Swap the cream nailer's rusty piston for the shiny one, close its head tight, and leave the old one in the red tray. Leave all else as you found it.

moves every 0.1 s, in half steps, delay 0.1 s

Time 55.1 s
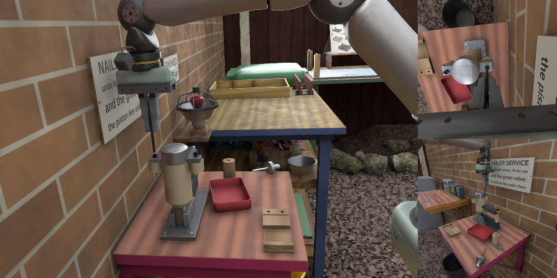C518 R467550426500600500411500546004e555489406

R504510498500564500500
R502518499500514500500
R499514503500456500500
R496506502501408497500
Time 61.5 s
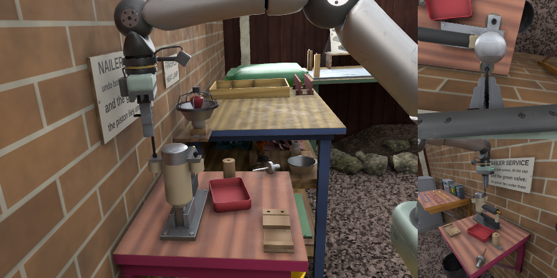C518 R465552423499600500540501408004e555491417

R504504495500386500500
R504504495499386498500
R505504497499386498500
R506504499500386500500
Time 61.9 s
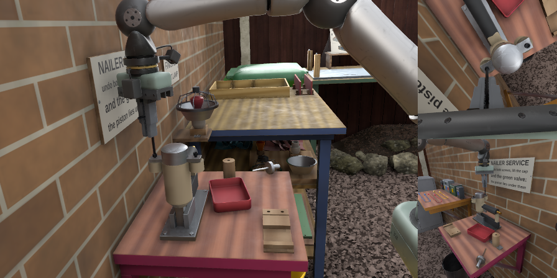C518 R466552423500600500592500461004e556491421

R506504499500384500500
R507504501499384498500
R505502502499394498500
R504492503500434500500
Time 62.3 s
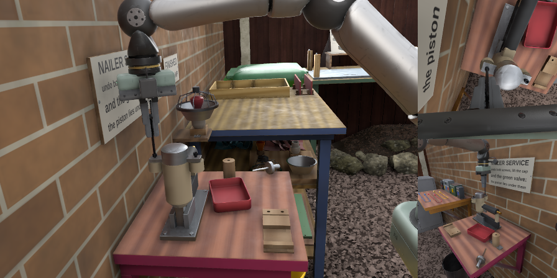C518 R467552423500600500590500544004e558492425

R501484502500484500500
R497484499500544500500
R495496498500592500500
R495500498500610500500e497498486
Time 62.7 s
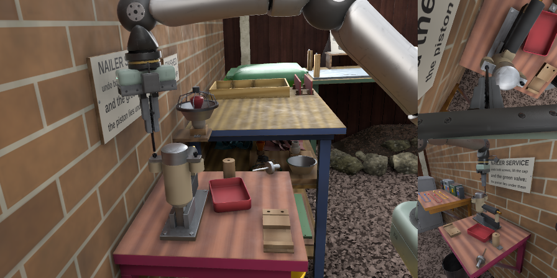C518 R467550422500600500600500508004e557492423

R494500501500612500500
R494500501500612500500
R495500503500612500500
R496500505500614500500
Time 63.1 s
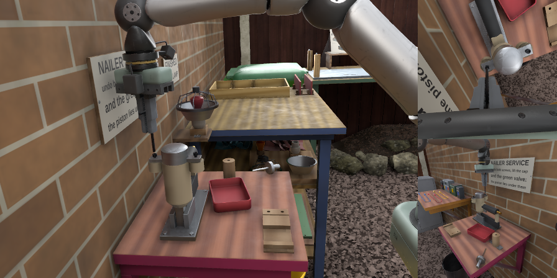C518 R465550423500600500578500438004e556491420

R497500506500614500500
R498500505500614500500
R500500504500614500500
R500500504500612500500
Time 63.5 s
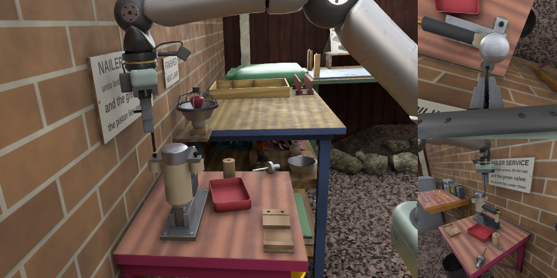C518 R465550424500600500491500400004e555491415

R501500506500612500500
R503500505500614500500
R505500504500614500500
R505500504500614500500
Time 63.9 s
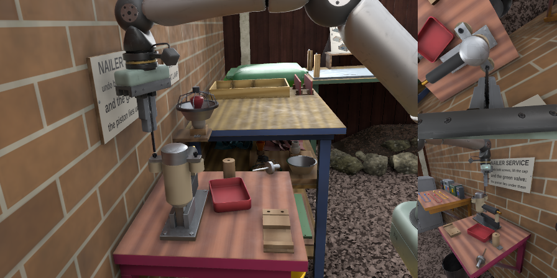C518 R466550425500600501425500434004e555490411

R505500504500614500500
R505500502500612500500
R506500499500612500500
R506500499500614500500e502496487
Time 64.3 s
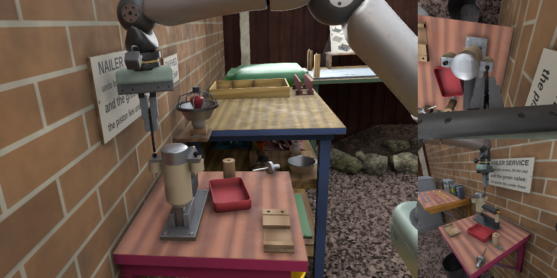C518 R467550426500600500401500515004e555489407

R505502497500606500500
R504510498500564500500
R502518499500514500500
R499514503500456500500
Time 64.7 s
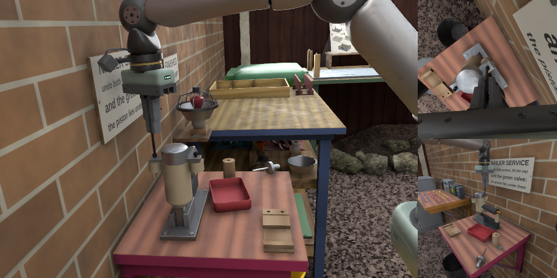C518 R467552425500600500420500560004e556489405

R496506502499408498500
R494504501501388497500
R494504501500384500500
R495504498500384500500
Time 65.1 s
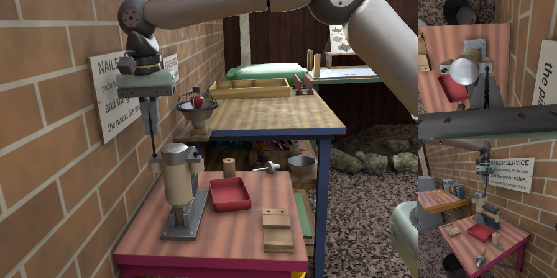C518 R466552426500600501401500487004e555489409

R495504498499386498500
R495504496499384498500
R495504496500384500500
R497504495500384500500
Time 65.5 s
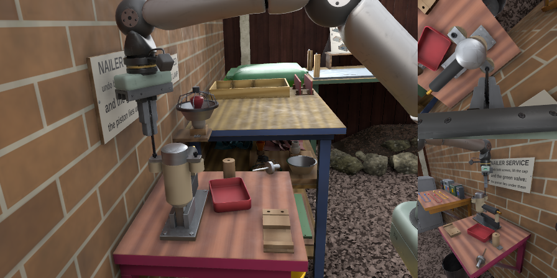C518 R465552425499600501446500416004e555490413

R499504494499384498500
R500504496499384498500
R502504495500384500500
R503504494500384500500e505502527
